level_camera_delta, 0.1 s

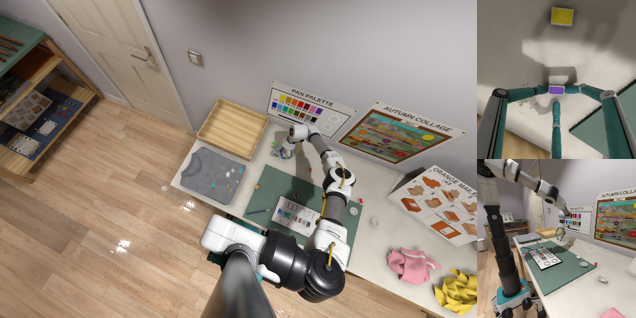R 264 1224 501, -13 99 -4, -23 -7 -97, 30, tips 0 -23 199, 18 12 199, -17 10 198. Base. Camera 2039, 0 93 36, 100 0 0

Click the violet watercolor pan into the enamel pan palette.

R500500500500500500482t500506499i495495499m503498499 B500500500
